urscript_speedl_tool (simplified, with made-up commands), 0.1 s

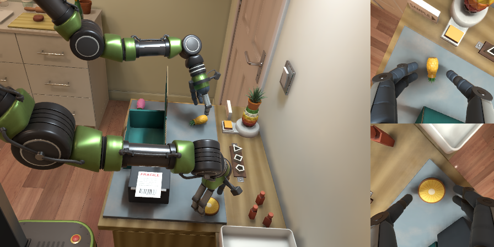R 136 724 539, -1 100 -1, -68 -1 -74, 80, tips 0 -48 145, 12 48 147, -12 48 146. L 124 677 941, 19 98 8, 40 0 -92, 56, tips 0 37 145, 12 -36 146, -12 -36 146. Base. Camera 1624, 5 63 77, 100 -8 0

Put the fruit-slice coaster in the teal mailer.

right: speedl(in_tool([-0.001, -0.002, 0.069, 0.00, 0.00, 0.00]), a=5)
right: rq_move(101)
right: set_thumb([0.000, -0.011, 0.000])
right: set_index([0.000, 0.019, 0.000])
right: set_middle([0.000, 0.015, 0.000])
left: speedl(in_tool([0.000, 0.000, 0.000, 0.00, 0.00, 0.00]), a=5)
left: rq_move(142)
left: set_thumb([0.000, 0.000, 0.000])
left: set_index([0.000, 0.000, 0.000])
left: set_middle([0.000, 0.000, 0.000])
set_base([0.000, 0.000, 0.00])
